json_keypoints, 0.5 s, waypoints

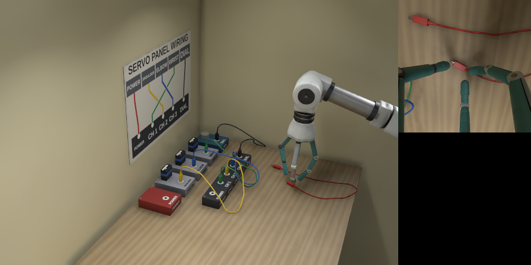R 419 -588 798, 2 -2 -100, -77 64 -3, 31, tips 0 -36 200, 13 8 200, -13 8 199. Base. Camera 445 691 1587, 19 -87 -46, -98 -22 1
{"arm": {"points": [416.2, -586.1, 917.6, 438.7, -604.5, 798.3, 399.3, -571.6, 796.9], "thumb": [0.0, -35.5, 199.6], "index": [13.3, 7.7, 199.9], "middle": [-13.0, 8.1, 199.0]}, "base": [0.0, 0.0, 0.000]}

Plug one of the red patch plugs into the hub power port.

{"arm": {"points": [417.3, -587.2, 914.6, 439.3, -605.4, 795.3, 400.0, -572.5, 794.0], "thumb": [0.0, -34.9, 199.6], "index": [13.9, 7.6, 199.6]}}
